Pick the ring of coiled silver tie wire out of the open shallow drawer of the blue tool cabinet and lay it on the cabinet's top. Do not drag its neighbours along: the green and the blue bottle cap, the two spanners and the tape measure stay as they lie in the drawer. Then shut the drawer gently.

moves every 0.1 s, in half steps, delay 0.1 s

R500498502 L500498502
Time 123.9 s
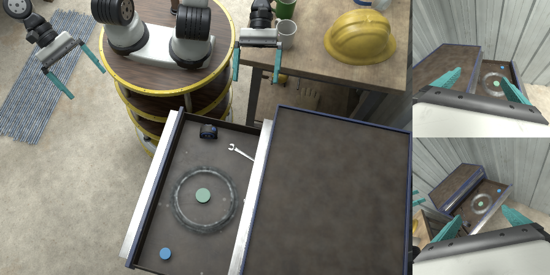C565 R403727398558561446423520440110e389655513 L526732401489546412405520522110e498675538

L501502492502498500500
L501508476508494497500
L498516452514488496500
L495526430519482494460
R500500502 L492540418521478493460
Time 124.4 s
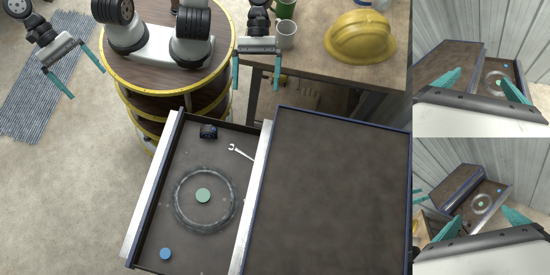C565 R403727398558561446423520440110e389655513 L526735391498555417403520516110e496665523

L483550415519478494460
L476558420515480494500
L471564427513482494500
L466568436509484495475
L460574441505486495500
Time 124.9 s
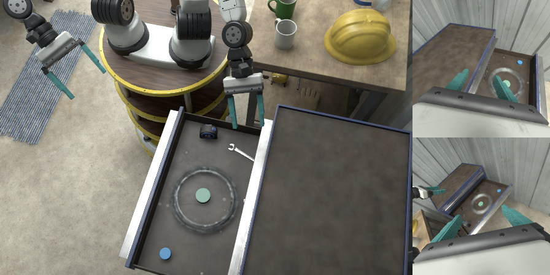C565 R403727398558561446423520440110e389655514 L520753369515567427403524502066e494655488

L457576447503488496500
L452578454501490496500
L452580458498490498500
L453584462496490501500e470522371
L460590467494492503500
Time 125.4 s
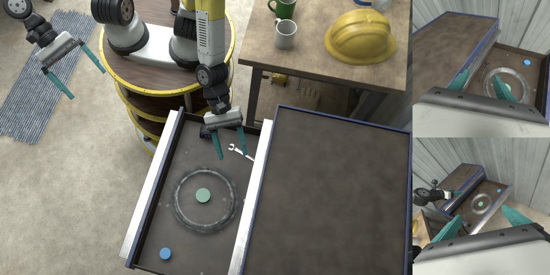C565 R403727398558561446423520440110e390655514 L507775355524567430404526492066e491658454

L470594473493490505500
L479598478491490509500
L492602487488490514500
L510598499484490518500e541580390
L526590513483490522500e583588411
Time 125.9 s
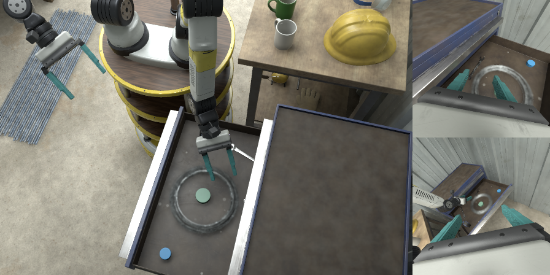C565 R402727398558561446423520440110e390655514 L503803350525563426403515480066e493675420

L533570518485490522500e602582443
L530546516488494518500e591564470
L520524512491498509500e559538489
L509508507e526516497
hold
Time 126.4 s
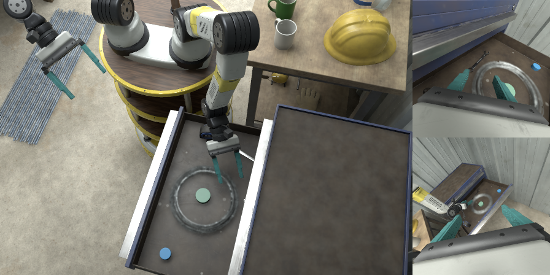C565 R403727398558561446423520440110e390655514 L509815353521559422403500475066e511689412

L500498502500500500500
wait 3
L501496504
hold
hold
L500500500
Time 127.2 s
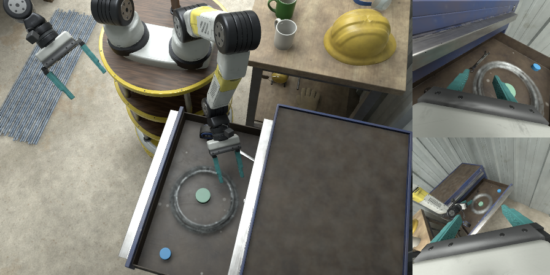C565 R403727398558561446423520440110e390655514 L510814353521559422403500474066e512688413

L501510496e513514494
L503520490e531528490
L507532479e545544486
L509542475e552556483
L507546479e550560484
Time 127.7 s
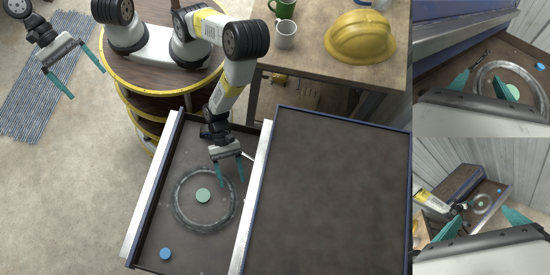C565 R403727398558561446423520440110e390655514 L511822349521559422403500474066e521697410

L504542483e543558487
L503534490e533548490
L501526496500500500460e525538493
L500518498500500500460
L500512502500500500460
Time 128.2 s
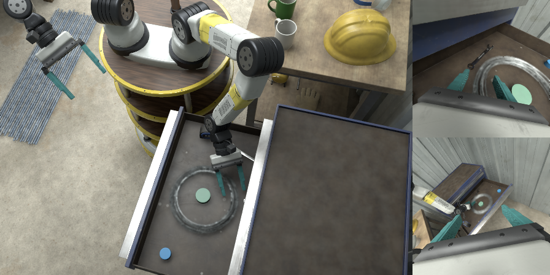C565 R403727398558561446423520440110e390655514 L512831345521559422403500474065e529709407

L500506502500500500460
L500500502500500500460
L498498502500500500490
L498498502500502500490
L498498502500502500490
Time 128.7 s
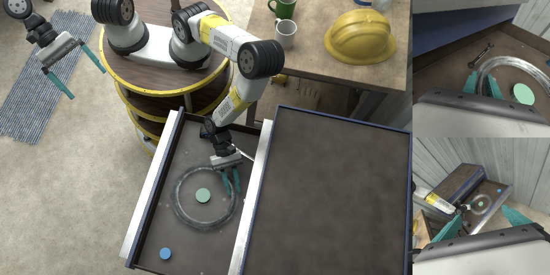C565 R403727398558561446423520440110e390655514 L512832345521559422403500474026e529710407

L500498502500500500490
L500498502500500500490
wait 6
L498480502
L498460502
L494438501
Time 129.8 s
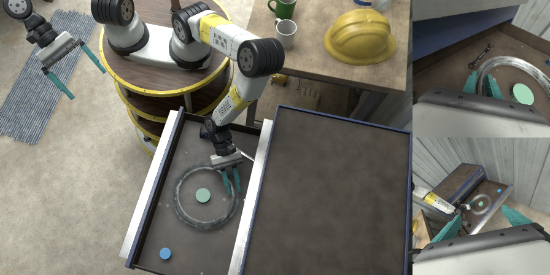C565 R403727398558561446423520440110e390655514 L512828346522559422403502474026e528706409

L492422503
L490406503
L491400505
L490396503
L492394503
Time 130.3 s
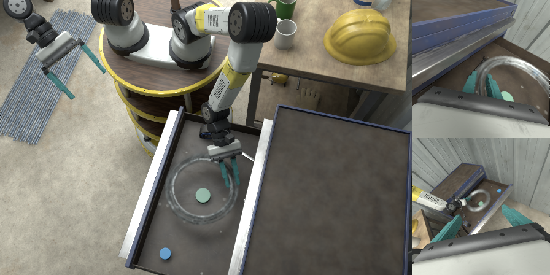C565 R403727398558561446423520440110e390655514 L510804346522559422403502474026e519682424

L494394503
L498394502
L498398500
L498404500
L498426502
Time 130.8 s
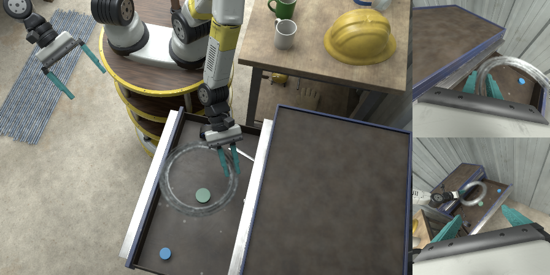C565 R403727398558561446423520440110e390655514 L509777346521559422403502475026e505663447

L500450502
L500472500
L500488500
hold
L498498502497500504500
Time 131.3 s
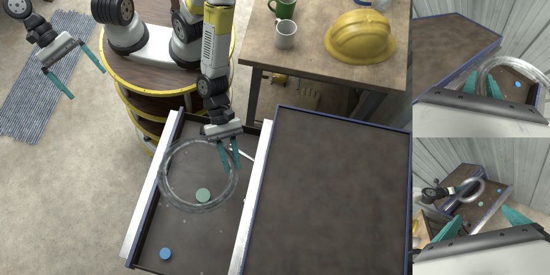C565 R403727398558561446423520440110e390655514 L509770346522559422403502474026e502660453

L498496502
L500496502499500504500
hold
R500500502 L502496502499500504500
R504512498 L516496498
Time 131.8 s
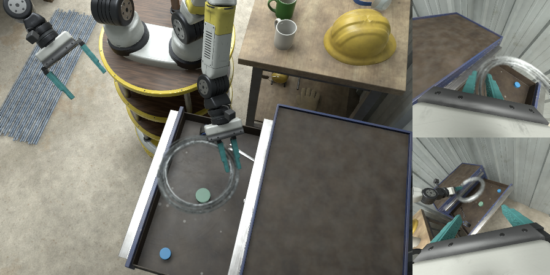C565 R403727398558561446423520440110e390655514 L510770346521559422403501474026e502660453

R507526491498498502460 L535496494
R512544482496496502460 L563496488
R517560478496496502460 L583496486499498504500
R519570473496496502500 L596496482
R519576471495496505460 L600494479e552520495
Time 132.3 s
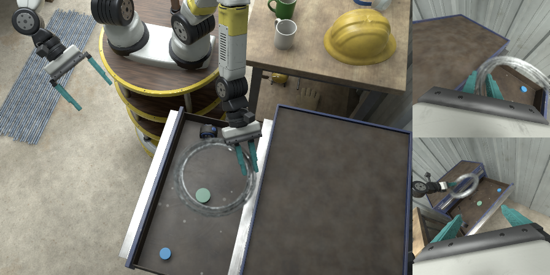C565 R406740392559561446424517437087e386654503 L528770342521559422403500474026e509663452

R519578471495496505460 L600496479498496502500e566528500
R519580473497496504460 L600494481e577534506
R519580473497496504460 L600494481e582538512
R519580473495496505460 L600494479e580544512
R517580474494496503500 L600494479e571544507
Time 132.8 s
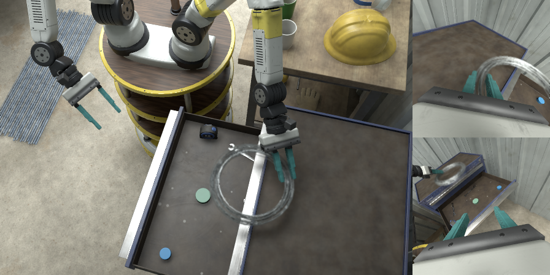C565 R412763384558561446427511433051e381657481 L557770336522559422404500473026e528671454

R517580474496498502460 L600492479e563544502
R515580476497498504470 L598492480e558546499
R515580476495496505500 L600494481498496502500e556548495
R515580476494496503500 L598498482
R515580476496496502500 L590500481
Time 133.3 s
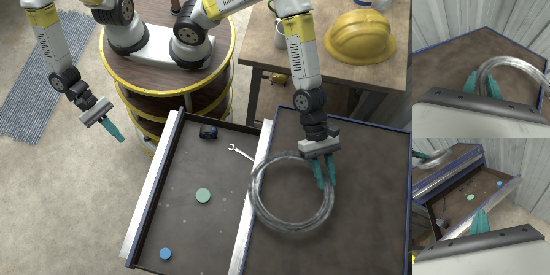C565 R417786376559561446429507430000e376668456 L585770330523559423404500472026e543684454

R515580476496496502500 L577512486496498502500
R515582476494498503500 L559526491
R513582476495498505500 L537534493
R513580478497496504500 L520534497
R514576480 L508530501
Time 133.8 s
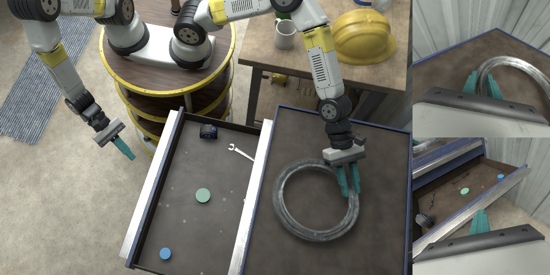C565 R422809369559561446431502427000e375684433 L600778327523559422404500471026e553696452

R512568482496498502500 L504526501500500500520
R508550487 L502514502
R505534493498500502500
R502516498 L499502504500500502500
L498500502
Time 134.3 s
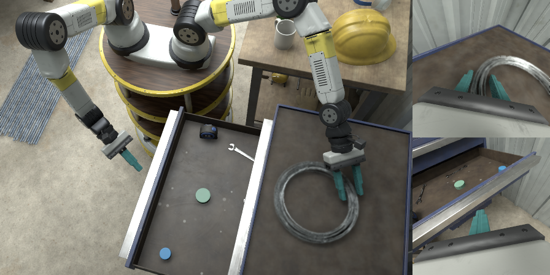C565 R424822366558561446432500426000e377695424 L601782327523559422404500472046e555699451

hold
hold
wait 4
R499498504 L497496504
hold
hold
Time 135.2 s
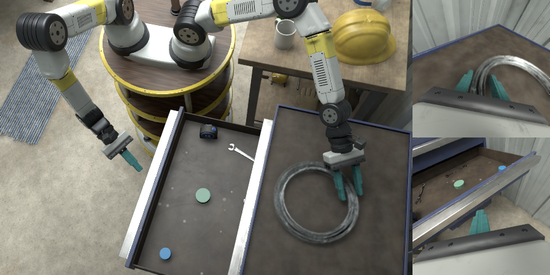C565 R424822366558561446432500427000e377695424 L601782327523559422404500472046e555699451

hold
R510498499 L497486506500500500540
R520498496500498498500 L495474509500500500540
R528498495 L496462515500500498540
R529500492498498500500 L494454519500500498540
R533500492 L491448527500500500540
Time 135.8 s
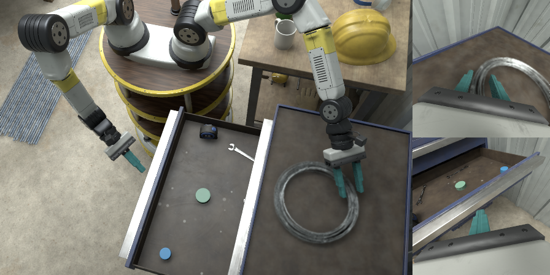C565 R429822364559560447433500426000e380696422 L600776329523559422404500472056e552694454

R535498492 L490446535500500502540
R551498488498498498500 L487448544500500500524
R561498484 L486452552
R570498481499496496500 L483452559
R576498480499496496500 L481454561
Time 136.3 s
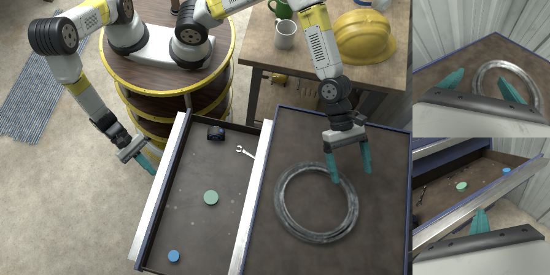C565 R439822361560560446433499425000e386697420 L597764339524559423404500471105e547685463

R580498480498496498500 L483460557
R580498480498496498500 L486466548
R578498480498496496500 L490474535
R576498480 L491482525
R578498480498496498500 L494490515
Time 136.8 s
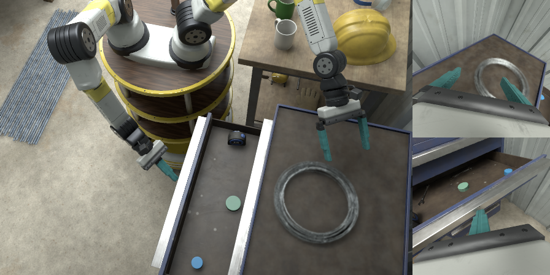C565 R462822355563558448436500423000e401701416 L593754353524559423404501471110e541676478

R578496480498496498500
R578496480498496496500
R576496480
R576496480498496498500 L498496502
R576496480498496498500
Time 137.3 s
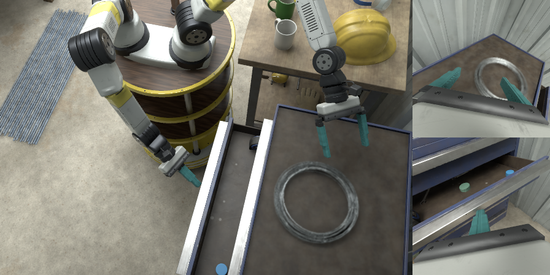C565 R484822349565556449438500421000e414705414 L593753354523559423404500471110e540676478

R578498480498496496500
R576498480
R572498483499498496500
R566496484498496496500
R557496487
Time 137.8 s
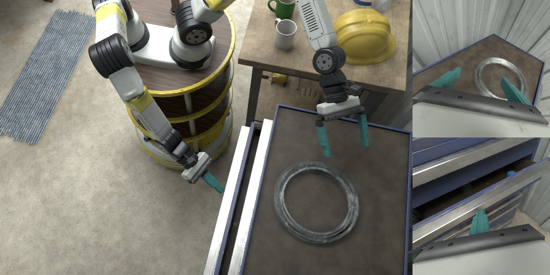C565 R504822343567554450440500420000e425712413 L593753354523559423404500471110e540676478

R547496490
R535496492
R526496495500498498500
R520498497
R518498498
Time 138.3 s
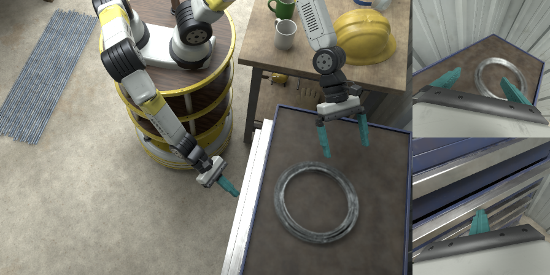C565 R515822340568554451442500419000e430716412 L593753354523559423404500471110e540676478

R518498498
R516498498498498498500
R514498498
R512498498
R508498499
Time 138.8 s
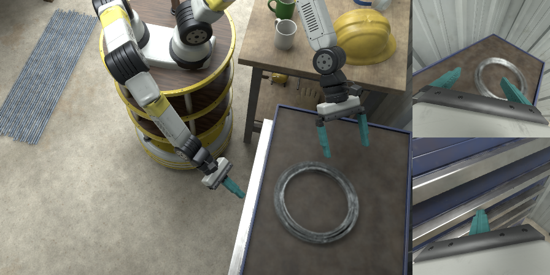C565 R520822339569553451442500418000e432718412 L593753354523559423404500471110e540676478

hold
hold
hold
R506498499
L502498504
hold
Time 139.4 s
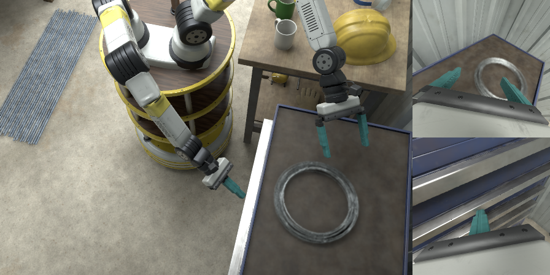C565 R520822339569553451442500418000e432718412 L593753354523559423404500471110e541676478

L501496504
L499496504
hold
hold
R493488509500500500540
R476478519500500500540
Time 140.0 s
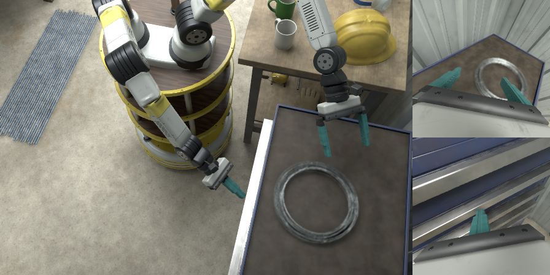C565 R520822339569553451442500418000e432718412 L593753354523559423404500471110e541676478

R448468533500500500540
R429456543500500500540e451438514
R423452548500500500540e446434519
R428454549500500500540e448440523
R442464540500500500540
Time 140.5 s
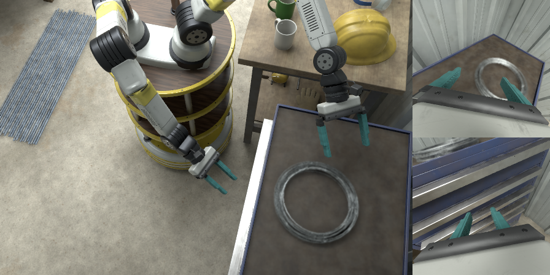C565 R504812349569553451442500418073e421701418 L593753354523559423404500471110e540676478

R459476527500500500529
R478488515
hold
hold
hold
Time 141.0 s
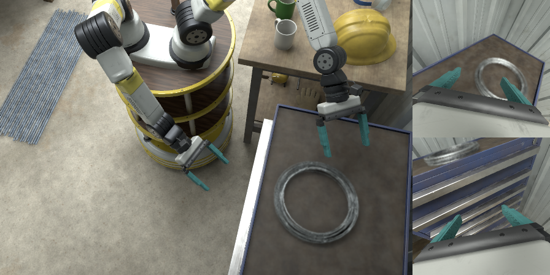C565 R497807354569553451442500419110e417696420 L593753354523559423404500471110e541676478

hold
hold
hold
hold
hold
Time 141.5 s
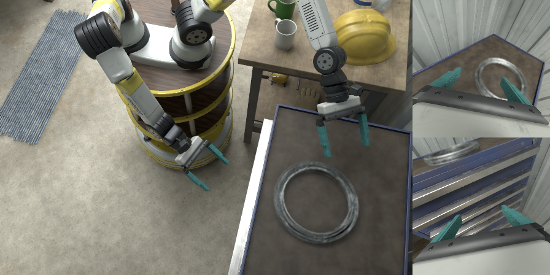C565 R497807354569553451442500418110e417696420 L593753354523559423404500471110e540676478

hold
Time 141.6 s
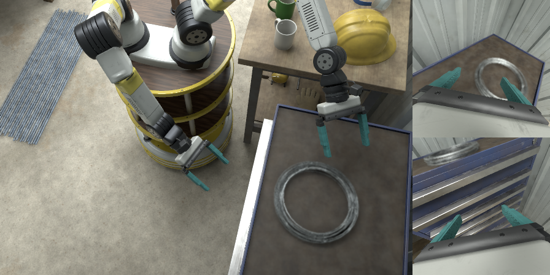C565 R497807354569553451442500418110e417696420 L593753354523559423404500471110e540676478

hold
hold
hold
hold
hold
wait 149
done
